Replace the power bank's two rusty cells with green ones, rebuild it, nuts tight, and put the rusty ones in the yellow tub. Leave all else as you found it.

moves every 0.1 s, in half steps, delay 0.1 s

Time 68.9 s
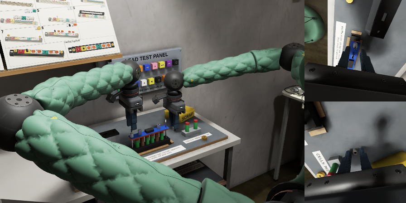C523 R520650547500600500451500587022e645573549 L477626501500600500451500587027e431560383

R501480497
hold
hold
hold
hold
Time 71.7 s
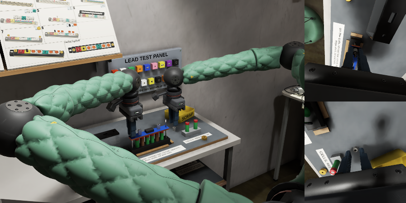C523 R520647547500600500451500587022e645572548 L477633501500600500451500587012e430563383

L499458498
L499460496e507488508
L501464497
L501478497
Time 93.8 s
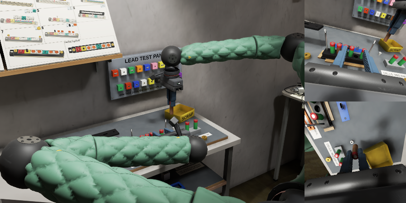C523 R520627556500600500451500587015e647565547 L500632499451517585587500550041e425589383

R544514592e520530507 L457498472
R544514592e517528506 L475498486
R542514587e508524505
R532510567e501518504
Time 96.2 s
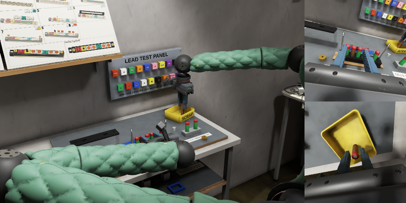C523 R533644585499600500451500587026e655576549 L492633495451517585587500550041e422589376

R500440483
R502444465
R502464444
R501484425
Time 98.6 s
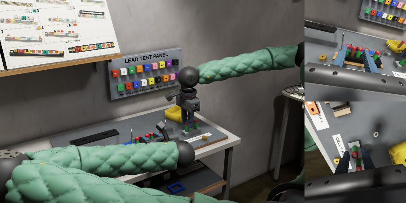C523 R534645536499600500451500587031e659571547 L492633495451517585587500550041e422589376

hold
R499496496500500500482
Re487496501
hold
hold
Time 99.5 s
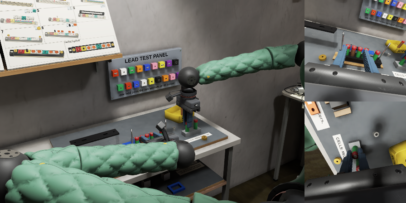C523 R534644536499600500451500587016e659570547 L492633495451517585587500550041e422589376

R499460498
R499472498
hold
hold
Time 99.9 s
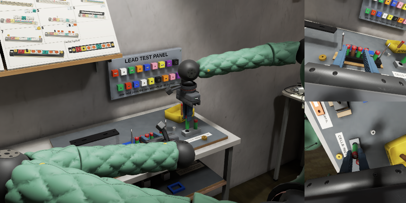C523 R534637536500600500451499587016e659568546 L492633494451517585587500550041e422589376

hold
R501476497
R500452496
R495430493e487474494
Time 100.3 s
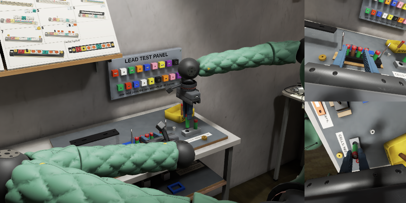C523 R534634536500600500451500587016e659567546 L492633495451517585587500550041e422589376

R487422488e478468493
R468428478e457470495
R450446466e437474497
R431464454500500500500e418478497
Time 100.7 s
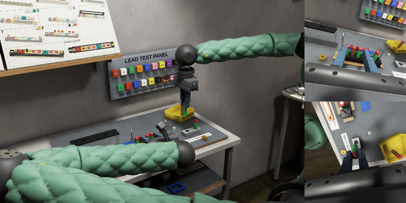C523 R529619533500600500451500587016e657560545 L492633494451517585587500550041e422589376

R422474447e409482497
R418480444e405484494
R421480445499500503500e407486491
R427490449e413494491
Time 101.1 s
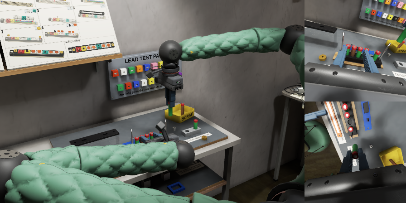C523 R513615522500600500451500587016e640555543 L492633495451517585587500550041e422589376

R441504458e427504494
R459530471e444516498
R476546481
R493548492
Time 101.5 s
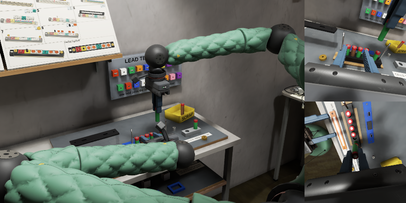C523 R501618515499600500451500587016e626553541 L492633494451517585587500550041e422589376

R499540496
R502520499
hold
hold
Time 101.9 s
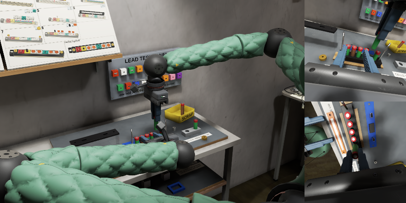C523 R500625514499600500451500587016e624557542 L492633494451517585587500550041e422589376

hold
R502498499
hold
hold
R504498500
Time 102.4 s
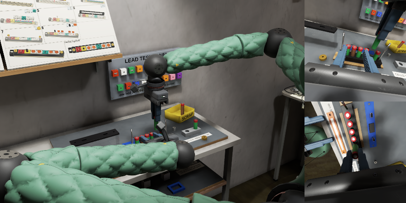C523 R500626514499600500451500587016e624557542 L492633494451517585587500550041e422589376

hold
R502498499
hold
hold
R502512499497500497500
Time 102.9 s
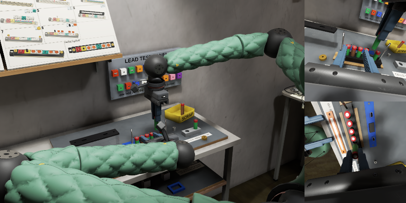C523 R500626515499600500451500587016e624557542 L492633494451517585587500550041e422589376

R500528500492500495500
R498538501489500494500
R498534501490500495500
R502532499490500495500
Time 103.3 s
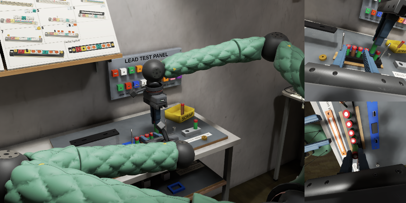C523 R500633515503600493451508587016e622563544 L492633494451517585587500550041e422589376

R502526499490500495500e482526505
R500520500
R499510498
R502506499
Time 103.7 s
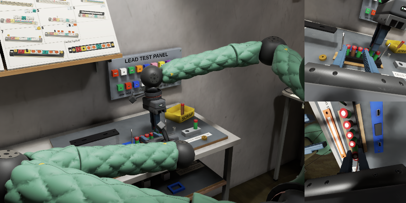C523 R500638515505599488451513586016e620565544 L492633494451517585587500550041e422589376

R502502499
R501500502500502500500
R499500503
R500502500506500504500
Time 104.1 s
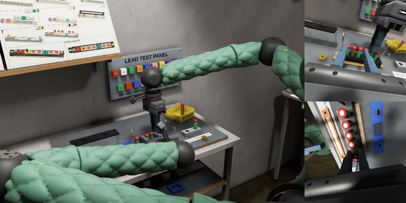C523 R500639515505599488452513587016e620566545 L492633494451517585587500550041e422589376

R502502495511500506500
R503500492514500509500
R503500492514500508500
R504500494508500505500
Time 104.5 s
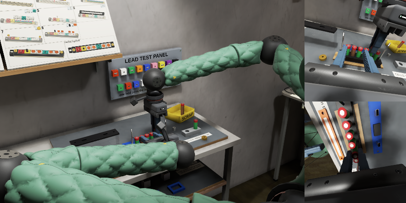C523 R500640515500600497451503587016e622564544 L492633494451517585587500550041e422589376

R503500497505500502500
hold
hold
hold
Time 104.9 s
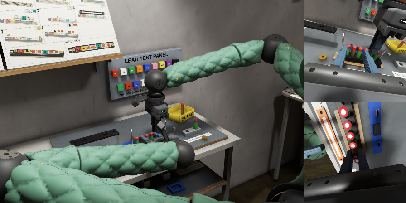C523 R500640514499600499451500587016e622564544 L492633494451517585587500550041e422589376

hold
hold
R501494497
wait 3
R501504497
R501510497
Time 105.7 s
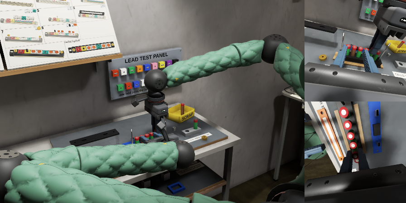C523 R500640514499600500451500587016e622563544 L492633494451517585587500550041e422589376

R501514497
R501512497
hold
R501500497500500500510
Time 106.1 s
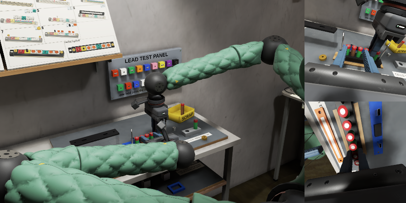C523 R500643514499600500451500587016e622565544 L492633494451517585587500550041e422589376

hold
hold
hold
R502494499
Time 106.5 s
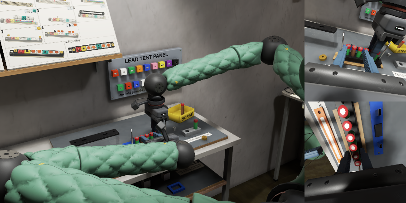C523 R500643514499600500451500587026e621565544 L492633494451517585587500550041e422589376

R502474499
R499452498e496486495
R488446492e484480491
R474454482500500500505
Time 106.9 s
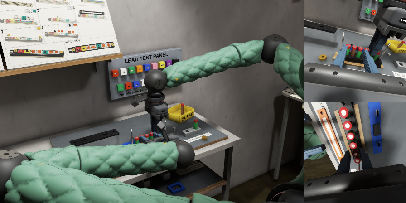C523 R500639514499600500451500587026e622563544 L492633494451517585587500550041e422589376

R455476472
R444498466
R448508466
R460508475502500499500 L501496502
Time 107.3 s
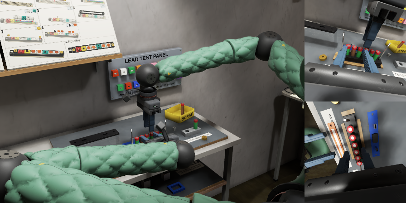C523 R490634508500600499451500587031e610560540 L492633494451517585587500550041e422589376

R482502488 L495496515
R496498495 L486498531
L479500540
L478502543e502500510
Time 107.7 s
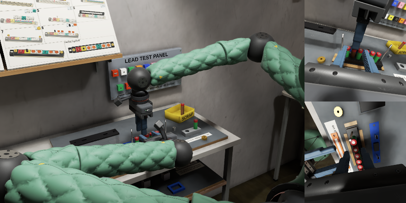C523 R486635506500600500451500587031e607560539 L490633498451517585587500550041e422589376

L478500538
L484498532
L494498517
L500498506
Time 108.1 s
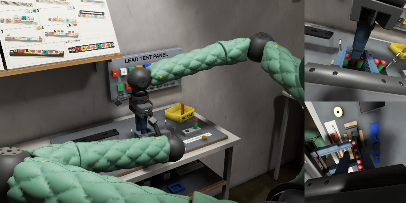C523 R486635506500600500451500587031e606560539 L485634506451517585587500550041e423588378

hold
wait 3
L504498500
hold
hold
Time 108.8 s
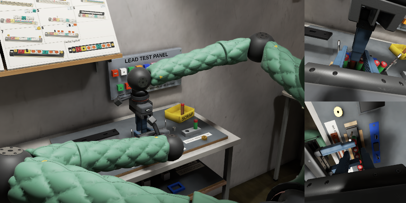C523 R486635506500600500451500587031e606560539 L485634507451517585587500550041e423589379

hold
R502510499 L502506499
R502522499 L502516499
R503528501e488520502 L502520499
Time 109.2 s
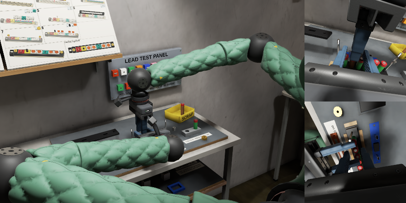C523 R486636506500600500451500587031e606561540 L485635507451517585587500550041e423589379

R502524499e490516502 L502518499
R502522499 L502520499
R502520499 L502526499
R501512502
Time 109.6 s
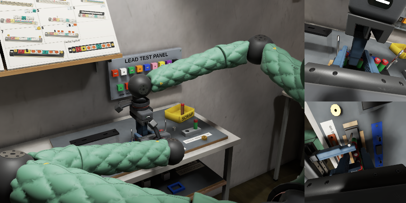C523 R486642506500600500451500587031e606563540 L485636507451515586587500550041e423591380

hold
hold
R502498499500500500477
hold
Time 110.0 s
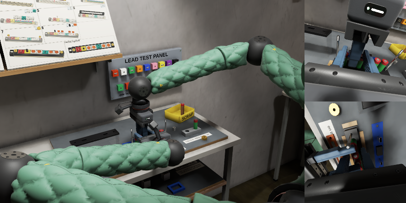C523 R486643506500600500451500587031e605564540 L485636507451513586587500550041e423592380

hold
hold
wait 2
R500496500
R500490500
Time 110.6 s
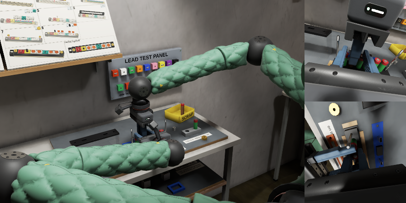C523 R486643506500600500451500587015e605564540 L485636507451513586587500550041e423592380

R500484500
R502478499
R502476499
R502476499
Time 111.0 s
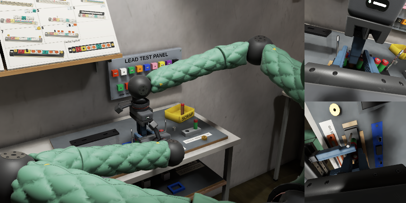C523 R486642506500600500451500587015e605564540 L485636507451513586587500550041e423592380

R502472499
hold
R502486499
hold
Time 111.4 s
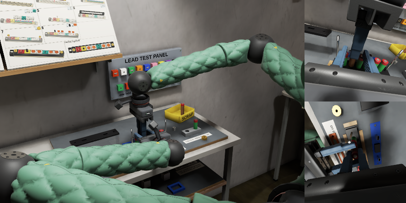C523 R486638506500600500451499587015e606562540 L485636507451513586587500550041e423592380

hold
R500488500
R500472500
R502456499
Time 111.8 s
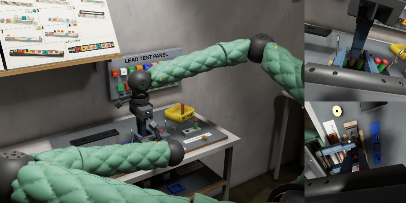C523 R486636506500600500451500587015e606562540 L485636507451513586587500550041e423592380

R502444499e500482494
R502438499e499478492
R503434501e501476491
R508452510e505486496 L499514498
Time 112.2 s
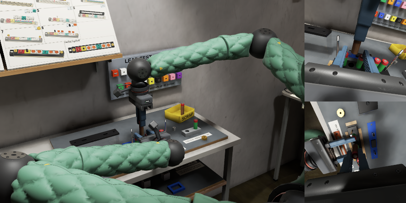C523 R486625506500600500451500587015e607557538 L485636507451513586587500550041e423592380

R513472523 L499502498
R525494544 L503488497
R540504564 L507478491
R552510579 L518476474e500482494
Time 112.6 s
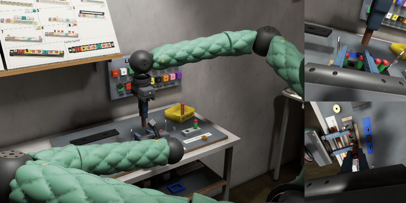C523 R489621513500600500451500587015e611554539 L485635507451516586587500550041e423591379

R556510584 L528486457
R553512587e548526518 L526490445
R551516588e544526515 L516494440
R549516588e542528514 L485494439
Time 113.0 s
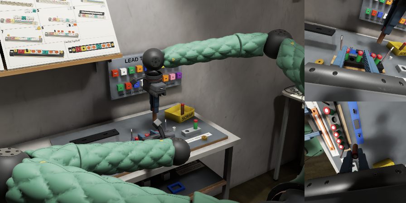C523 R501624534500600500451500587015e628559544 L490632496451517585587500550041e422588374

R550514586e539528513 L457492444
R551514588e537526512 L431490443
R552514589 L419490441
R551514588 L414490439
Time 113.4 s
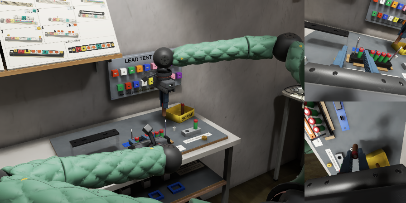C523 R512628553500600500451500587015e639564546 L477631484451517585587500550041e418588352

R551514588 L414490439e495506369
R549514584 L418488442e502504377
R545512579 L423490446e505504385
R536508559 L441492458
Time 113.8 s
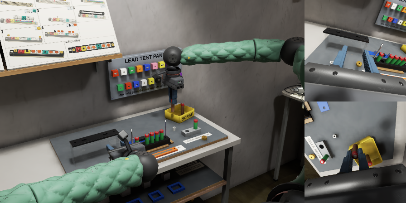C523 R521631569500600500451500587015e646567547 L461629473451517585587500550041e417588330

R524504540 L461494472
R513504523 L479496485
hold
hold
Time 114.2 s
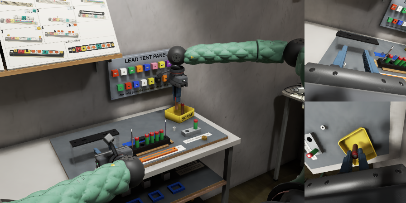C523 R525632577500600500451500587015e649569548 L454629468451517586587500550041e419589316

hold
R504516499
R504536499
R502546499
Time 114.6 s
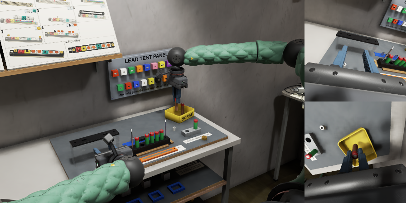C523 R525636577500600500451500587015e649571548 L454629468451517585587500550041e419589315

R500540500
R501530497e484512502
R503518497e484510502
R501506497e484508502
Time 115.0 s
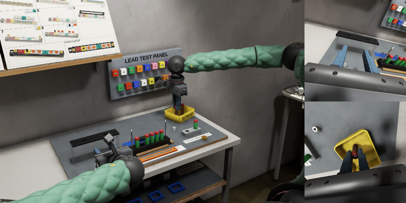C523 R525643577500600500451500587015e648573549 L454629468451517585587500550041e419589316

R502502499500500500511
hold
hold
hold
